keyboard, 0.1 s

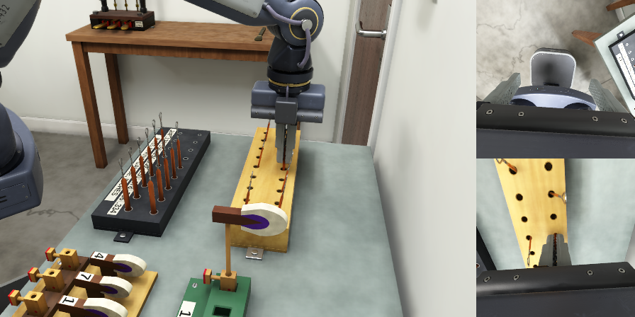R 79 344 614, 0 100 0, 98 0 -18, 3. L -316 132 962, 0 100 0, 63 0 -78, 110. Camera 417, 0 50 87, 100 0 0

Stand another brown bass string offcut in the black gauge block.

R> r16 s1 x3
